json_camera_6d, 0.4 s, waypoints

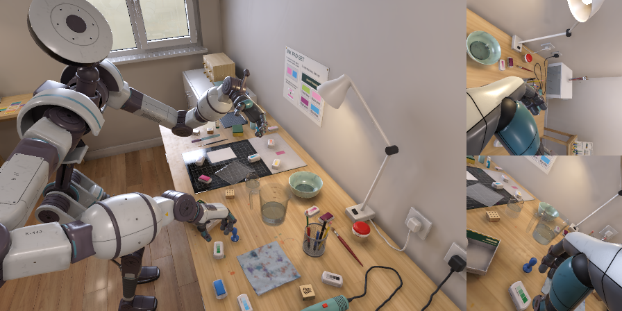R -58 271 1029, 7 81 58, 84 -36 40, 43, tips 22 26 153, 34 89 154, 9 90 155. L 58 -125 1088, -22 50 -84, -78 -61 -17, 85, tips 22 -5 153, 34 -110 155, 9 -111 155. Base. Camera 935, -5 -82 -57
{"right": {"position": [-0.058, 0.271, 1.029], "rotation": [-0.532, -0.461, 0.710, 0.843, -0.361, 0.398], "gripper": 0.043, "thumb": [0.022, 0.026, 0.153], "index": [0.034, 0.089, 0.154], "middle": [0.009, 0.090, 0.155]}, "left": {"position": [0.058, -0.125, 1.088], "rotation": [0.593, -0.613, -0.522, -0.775, -0.609, -0.166], "gripper": 0.085, "thumb": [0.022, -0.005, 0.153], "index": [0.034, -0.110, 0.155], "middle": [0.009, -0.111, 0.155]}, "base": [0.000, 0.000, 0.000]}

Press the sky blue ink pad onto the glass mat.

{"right": {"position": [-0.044, 0.375, 0.961], "rotation": [-0.417, -0.499, 0.760, 0.906, -0.299, 0.301], "gripper": 0.043, "thumb": [0.021, 0.026, 0.153], "index": [0.034, 0.090, 0.155], "middle": [0.009, 0.090, 0.155]}, "left": {"position": [0.059, -0.124, 1.088], "rotation": [0.595, -0.612, -0.522, -0.775, -0.610, -0.167], "gripper": 0.085, "thumb": [0.021, -0.005, 0.153], "index": [0.034, -0.111, 0.155], "middle": [0.009, -0.111, 0.155]}, "base": [0.000, 0.000, 0.000]}
